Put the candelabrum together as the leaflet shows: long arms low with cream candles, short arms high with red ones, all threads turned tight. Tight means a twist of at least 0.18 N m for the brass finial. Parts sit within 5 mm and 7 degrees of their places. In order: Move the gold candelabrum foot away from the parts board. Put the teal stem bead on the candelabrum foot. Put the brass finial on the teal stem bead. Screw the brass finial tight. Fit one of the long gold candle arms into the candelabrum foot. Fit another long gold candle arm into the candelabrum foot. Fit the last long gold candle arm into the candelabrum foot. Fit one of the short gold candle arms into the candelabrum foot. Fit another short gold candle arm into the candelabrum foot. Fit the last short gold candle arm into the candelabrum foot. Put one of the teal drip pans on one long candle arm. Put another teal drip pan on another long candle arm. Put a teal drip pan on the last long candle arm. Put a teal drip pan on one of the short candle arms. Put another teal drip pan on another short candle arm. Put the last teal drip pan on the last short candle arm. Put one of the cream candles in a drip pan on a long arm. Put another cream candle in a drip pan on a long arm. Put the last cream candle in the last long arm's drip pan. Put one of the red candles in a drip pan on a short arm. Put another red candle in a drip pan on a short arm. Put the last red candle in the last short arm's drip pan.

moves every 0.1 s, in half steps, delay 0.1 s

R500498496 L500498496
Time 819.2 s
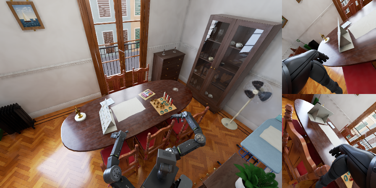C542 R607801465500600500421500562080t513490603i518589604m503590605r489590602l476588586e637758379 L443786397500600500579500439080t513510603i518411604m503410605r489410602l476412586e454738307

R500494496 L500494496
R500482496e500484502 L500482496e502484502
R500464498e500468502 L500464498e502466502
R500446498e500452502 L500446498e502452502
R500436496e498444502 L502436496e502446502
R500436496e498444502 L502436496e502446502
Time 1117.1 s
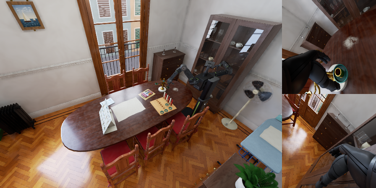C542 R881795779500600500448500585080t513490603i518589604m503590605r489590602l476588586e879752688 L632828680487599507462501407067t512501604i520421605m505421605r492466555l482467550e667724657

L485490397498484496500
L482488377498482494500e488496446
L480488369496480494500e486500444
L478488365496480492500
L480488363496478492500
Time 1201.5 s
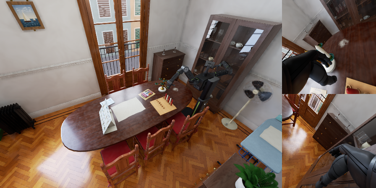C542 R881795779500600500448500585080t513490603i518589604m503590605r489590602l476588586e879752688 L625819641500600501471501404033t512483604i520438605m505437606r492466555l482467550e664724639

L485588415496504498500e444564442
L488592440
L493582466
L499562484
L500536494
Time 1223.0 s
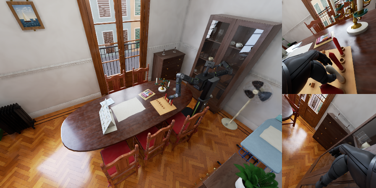C542 R881794779500600500448500585080t513490603i518589604m503590605r489590602l476588586e879752688 L632850610509598516588500453023t513478605i520441605m505443605r491466555l482467550e650743624

Li500504500m500505500
Lt500496500i500504500m500505500
Lt500495500i500504500m500505500
Lt500500499i500504501m500499500
Lt500498499i499500500m500501499
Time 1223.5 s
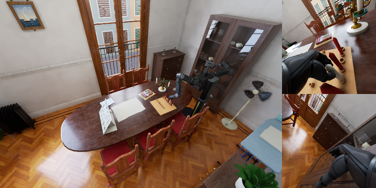C542 R881794779500600500448500585080t513490603i518589604m503590605r489590602l476588586e879752688 L632849610509598516588500453015t513475605i520447606m505447606r491466555l482467550e650743624

L500500500t500492498i499501499m500504498
Lt501486496i499504498m500507498r500500497l501500498
hold
Lt501489497
Li499505499r500500498l501500498
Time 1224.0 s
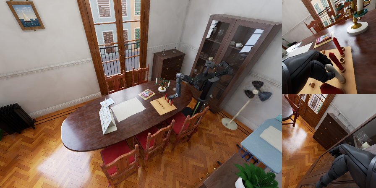C542 R881794779500600500448500585080t513490603i518589604m503590605r489590602l476588586e879752688 L632850610509598516588500453013t513473604i520446605m505448606r492466552l483467547e650743624

Lt500489497r500500498
Lr500500498l500500498
hold
Lr500500498l500500498
L500492500
L500478500
L500462500r500499498l500499499
L500450498
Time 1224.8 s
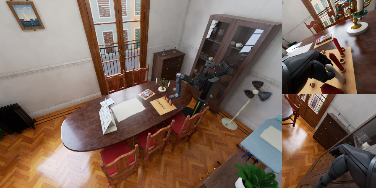C542 R881794779500600500448500585080t513490603i518589604m503590605r489590602l476588586e879752688 L632848610509598516588500453013t513473605i520446605m505448606r492466549l482467544e651741626

L500430500
L500406500e535440545
L500384500t501488496i499506498m499507497r500499499l500499499e546432556
L500368500t501487496m499508497e554430562
L500362500t501485495i499507497m500508496e560436564
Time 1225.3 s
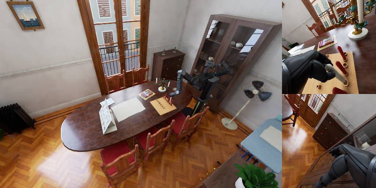C542 R881794779500600500448500586080t513490603i518589604m503590605r489590602l476588586e879752688 L632829610508598515588500453013t513473604i520447605m505448606r492465547l482466543e659729636

L500358500i499507498r500499500e570432552
L500358502e581434541
L500358504e589434529
L499362516500504500500e591440531
L499364532500506500500e583454543
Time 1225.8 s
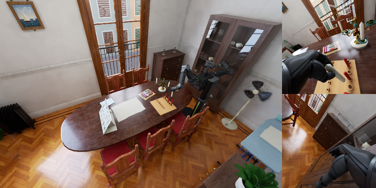C542 R881795779500600500448500585080t513490603i518589604m503590605r489590602l476588586e879752688 L632800611508598515588500453013t513473604i520447605m506448605r492464547l482465543e676715645

L498378556500510500500e582462549
L497394584500514498500e582472553
L495418606500518498500e584476549
L496442622500522498500e578484549
L496466632500524500500e564494550
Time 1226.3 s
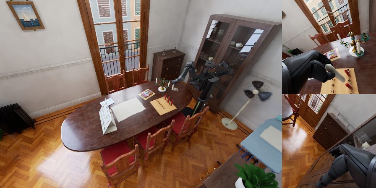C542 R881795779500600500448500585080t513490603i518589604m503590605r489590602l476588586e879752688 L632777626510599514584499445013t513473604i520447605m506448605r492464547l482465543e693709656

L495484638500524500500e561494538
L493496642500524500500e558490516
L493500642500526500500e554486494
L495500642502526500500e543486479
L495500642502526500500e529488475
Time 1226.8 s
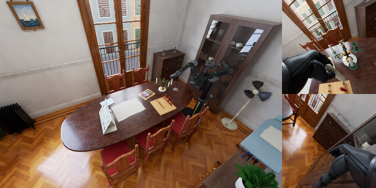C542 R881795779500600500448500585080t513490603i518589604m503590605r489590602l476588586e879752688 L631773655513599510573497431013t513473604i520447605m506448605r492464547l482465543e705707660

L495500642502524502500e513490472
L495500644500524502500e497492472
L493498644502524502500e483496473
L493498644502526500500e467500481
L493498644502526500500e462510507
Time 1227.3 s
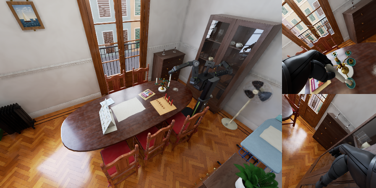C542 R881795779500600500448500585080t513490603i518589604m503590605r489590602l476588586e879752688 L631773685514599506559496420013t513473604i520447605m506448605r492464547l482465543e704706656

L495500644502526500500e461518535
L495502644502524500500e462526555
L495504644502524500500e462534563
L495516640502524500500
L496532634502524502500e461552579
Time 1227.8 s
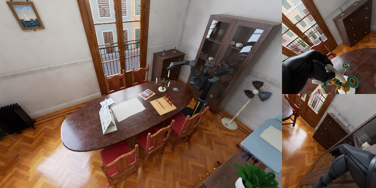C542 R881795779500600500448500585080t513490603i518589604m503590605r489590602l476588586e879752688 L630773716515599502544495410013t513473604i520447605m506448605r492464547l482465543e696712667

L496558622504522500500e465560585
L497586604504518500500e469566585
L497608578504514500500e472566575
L496618550e478562561
L497610526e482550545
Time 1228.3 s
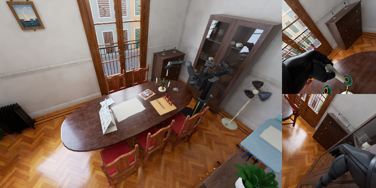C542 R881795779500600500448500585080t513490603i518589604m503590605r489590602l476588586e879752688 L630788739515599500531495405013t513473604i520447605m506448605r492464547l482465543e690725684

L498588508502502500500e487538532
L498558500
hold
hold
L500502496
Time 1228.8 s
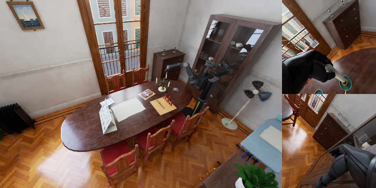C542 R881795779500600500448500585080t513490603i518589604m503590605r489590602l476588586e879752688 L630803741515599501529496404013t513473604i520447605m506448605r492464547l482465543e688730688

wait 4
L498498496
L498498494
hold
hold
hold
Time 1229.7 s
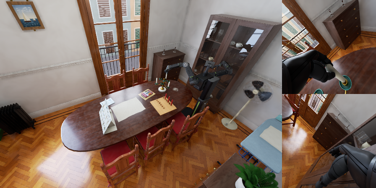C542 R881795779500600500448500585080t513490603i518589604m503590605r489590602l476588586e879752688 L629803741515599501529496404013t513473604i520447605m506448605r492464547l482465543e688730688

L500508496502500502500
L500518494502500504500
L500524492502500504500e504508508
L500522494502500504500e504508510
L500516494e504506508
